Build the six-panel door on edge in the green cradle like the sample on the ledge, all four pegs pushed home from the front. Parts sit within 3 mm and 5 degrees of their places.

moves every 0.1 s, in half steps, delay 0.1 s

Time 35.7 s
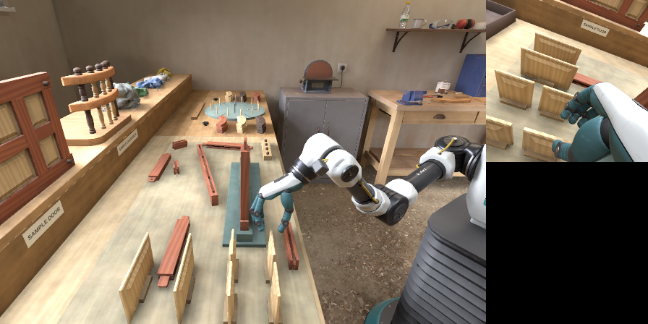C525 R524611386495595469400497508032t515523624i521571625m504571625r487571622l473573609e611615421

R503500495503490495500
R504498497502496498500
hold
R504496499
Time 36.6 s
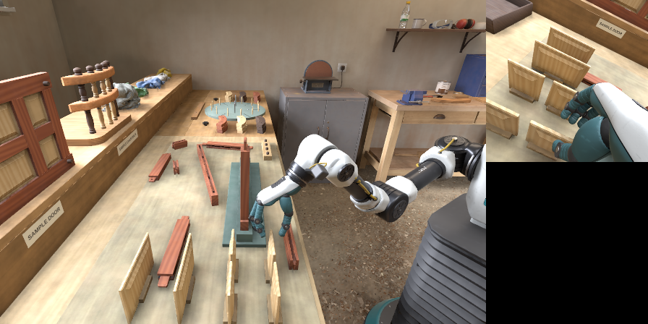C525 R524614384500596472400500500032t515523624i521571625m504571625r487571622l473573609e610614421

R506548483t500502500i500499500r500496500l500497500
R504540487t501509498i500496499m500498499
R503528491t500503500i500499500m500499500l500497500
R503512495t501510498i500495499m500497499
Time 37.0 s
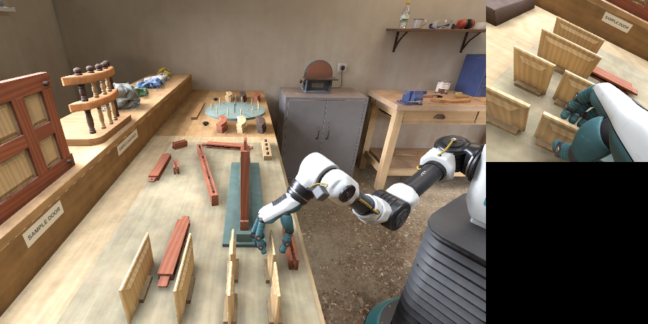C525 R525625381500596472400500500030t515525624i521569625m504571625r487569622l473571609e613621420

Rt501515496i500492498m500496499
R504496499t500499500i500501500m500500501
Rt500501500i500499500m500499500r500496500l500496500
Rt500506498i500495499m500498500
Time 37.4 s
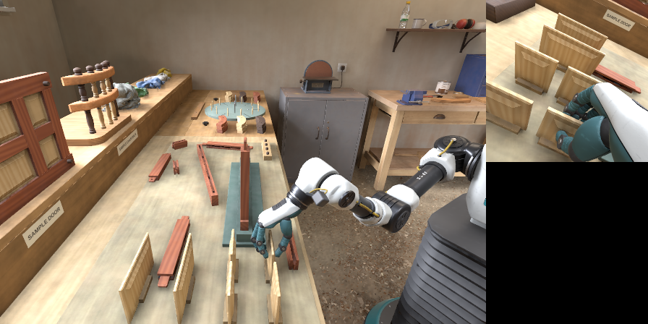C525 R525627381500596472400500500015t516536622i521565624m504567624r487567622l473570609e614622420

Rt501517494i500490497m500495498l500496500
Rt499493502i500500501m500498501r500497500l500497500
Ri500504501m500497501r500499500l500495500
Rt500498501i500501501m500502501l500499500
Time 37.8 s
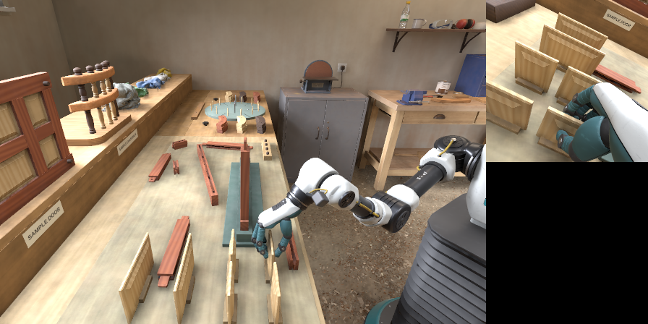C525 R525627381500596472400500500015t515534623i521564625m504565625r487564622l473565609e614622420

Rt501512497i500495499m500498499r500498499l500499500
Rt502522493i499489497m500496498r500497499
Rt500498501i500497500m500496500r500499500l500495500
Rt500497501i500501500m500501500l500499500
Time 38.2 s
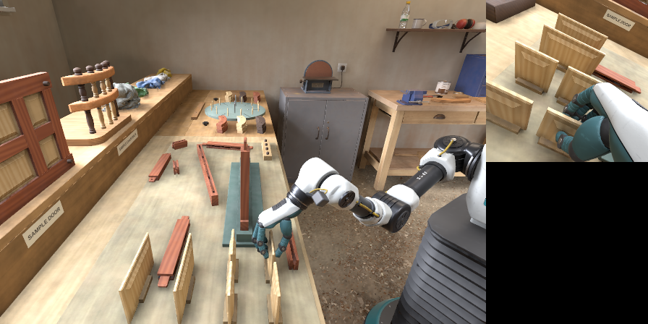C525 R525627381500596472400500500012t515537623i521563625m504564624r487563622l473563609e614622420

Rt501506498i500496499m500499500r500498499
Rt502518494i500493498m500498499r500497499
R502496500500498502500t502519493i499490497m500496499
R502490500499490504500i499490497m500495498l500499500
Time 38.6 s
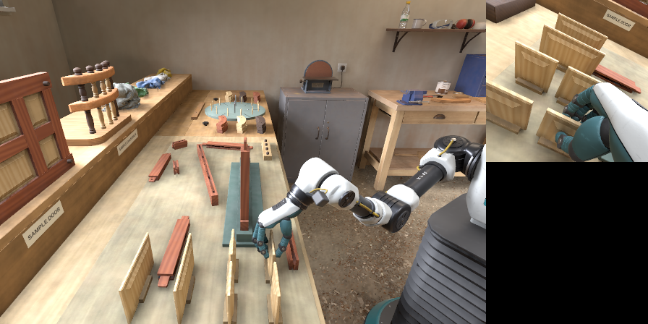C525 R525627381500596472400500500012t516536623i521563625m504563625r487563621l473562609e614622420

R504484499499488504500i499489497r501496499
R504474501m501495498
R504466499t501516494i500488496
R504458499t501517494
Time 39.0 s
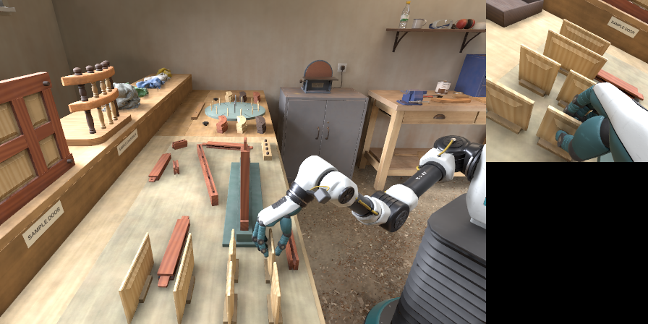C525 R525624381500596472400498494011t516537623i520563625m504563624r488562621l473561609e613620420

R504460499
R502468500
R502478500
hold
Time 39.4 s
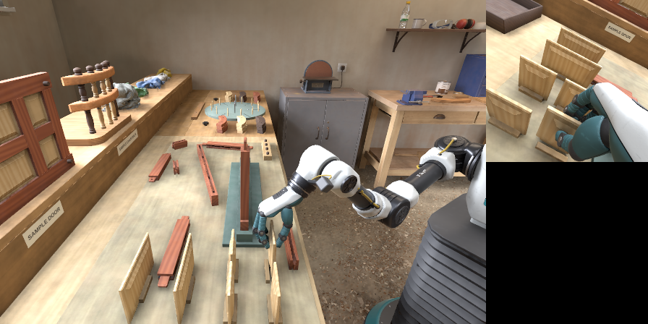C525 R525617380500596472400498494011t516537623i521563625m504562624r488561621l473561609e612616420

hold
R504494499
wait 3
R510490529504498497500
R517484558505496495500
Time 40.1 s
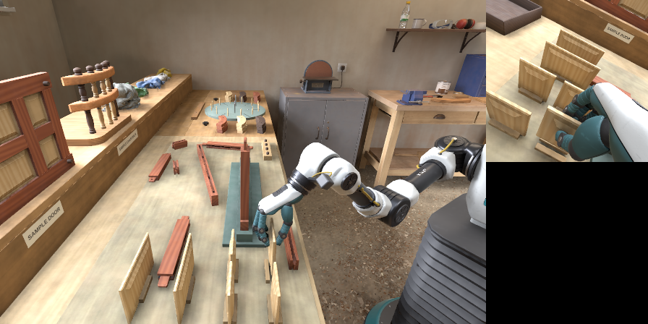C525 R525617381500596472400498494011t516537623i521563625m504562624r488561621l473561609e611616420

R521478584505496495500t500517493i500488496
R522476596507494495500
R523474600507494495500
R519474602509494495500
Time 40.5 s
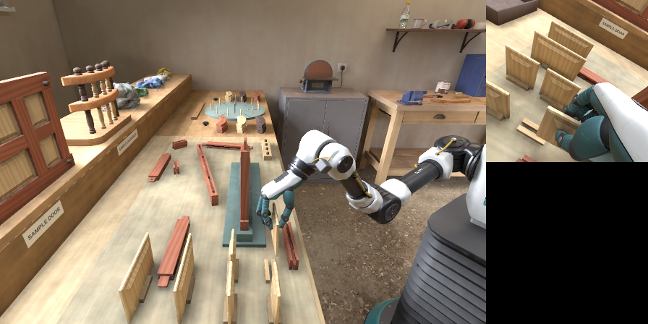C525 R528613396503597476400501491011t516537623i521563625m505562624r488561621l473561609e608619427

R509474604510496497500
R499474601508496497500
R480474598
R461474593502498498500
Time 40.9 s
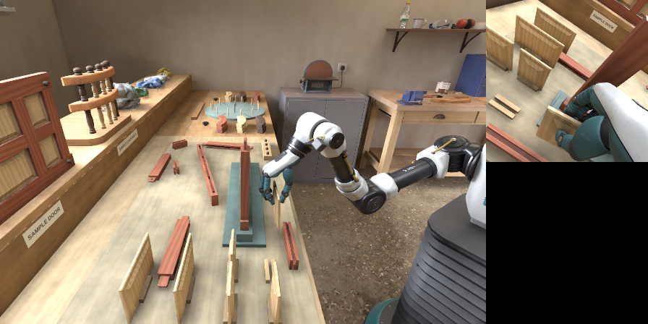C525 R530609417507598482401505488011t516537623i521563625m505562624r488561621l473561609e603619441

R444476583498500500500
R432480571493504505500
R426484545487508510500
R426490521484510515500
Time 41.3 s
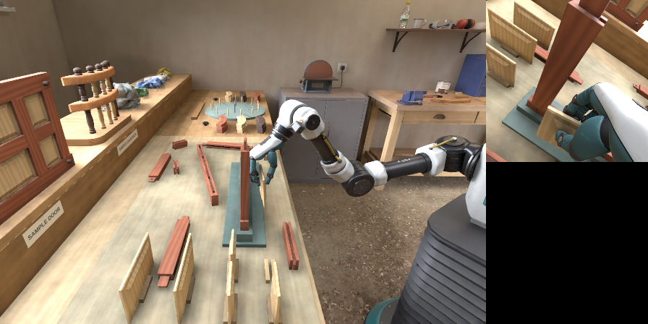C525 R519605435507598480401504488011t516537623i521563625m505562624r488561621l473561609e598611453

R452500491488508514500
R478510477493506509500
R497508478
hold
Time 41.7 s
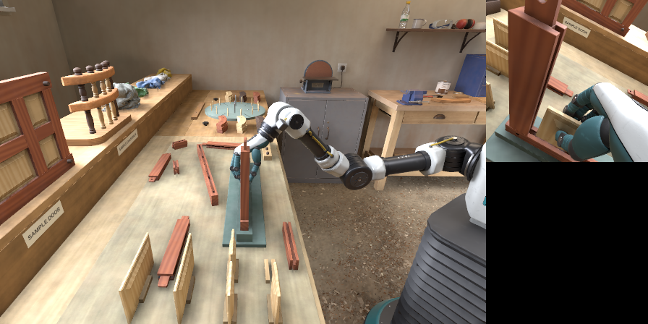C525 R508606436499596472400497493011t516537623i521563625m505562624r488561621l473561609e598607454

hold
hold
hold
Rt499517494
R504498497
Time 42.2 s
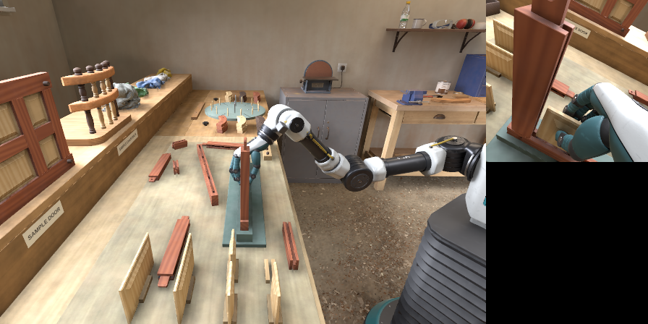C525 R507606435498596471400496493011t516537623i521563625m505562624r488561621l473561609e598608453

R504500497
R504504497500502502500
R504504497
R504506497
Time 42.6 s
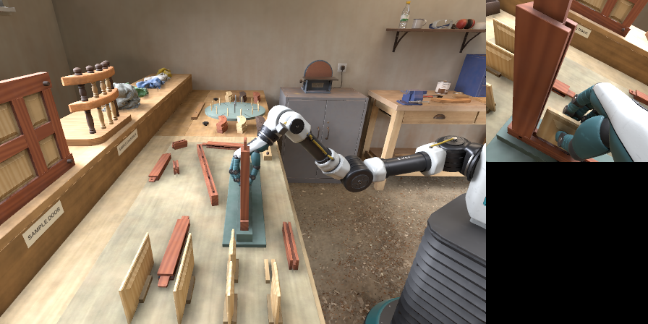C525 R507608434497596472400495494011t516536623i521562625m505562624r488562621l473561609e598609453

R505506495
R505506491
R502496500
hold
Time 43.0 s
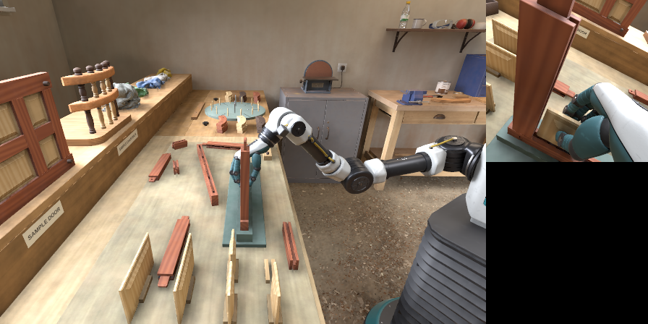C525 R507608434496596471400494495011t516536623i521562625m505562624r488561621l473561609e598610453

hold
hold
hold
hold
R504490501500500502500
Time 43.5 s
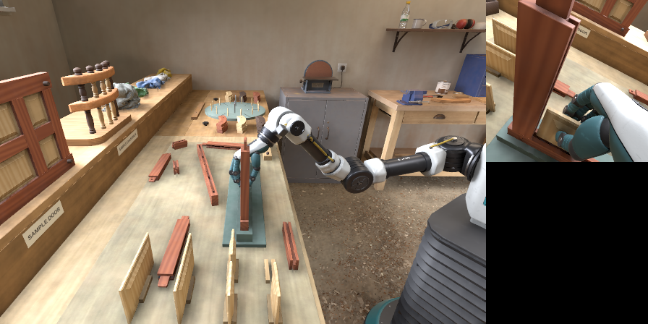C525 R507608434497596471400495494011t516536623i521562625m505562624r488561621l473561609e598609453

R505486503499500504500
hold
R504492499
hold
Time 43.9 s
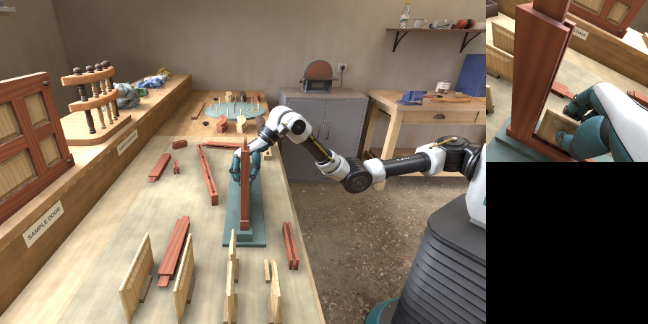C525 R507607435495596471400493495011t516536624i521562625m505562624r488562621l473561609e598610454

hold
R504494499
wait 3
R504494501
hold
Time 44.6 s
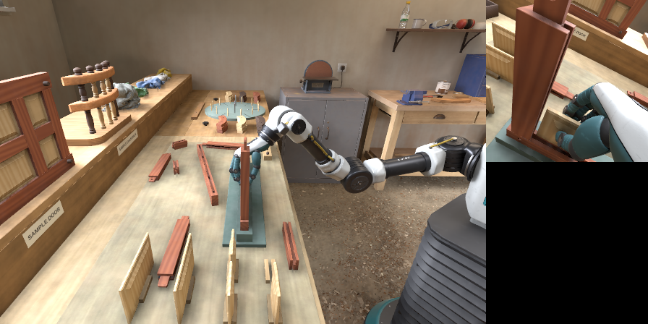C525 R507606434495596471400493494011t516536624i521562625m505562624r488562621l473561609e598610454

hold
hold
R504496497500500498500
R503496495501502496500
R503498495
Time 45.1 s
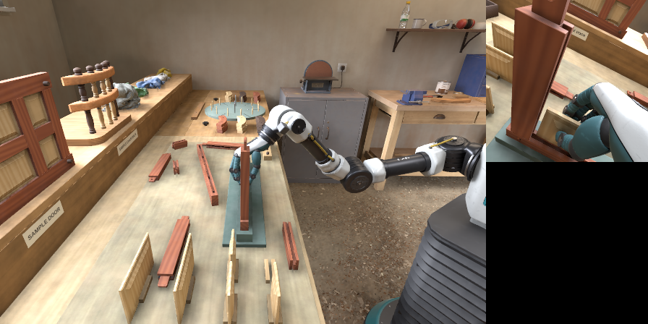C525 R507606435496596471400494494011t516536624i521562625m505562624r488562621l473561609e598609454

R504502497
R504506499500500500500
R504508499
R504506497
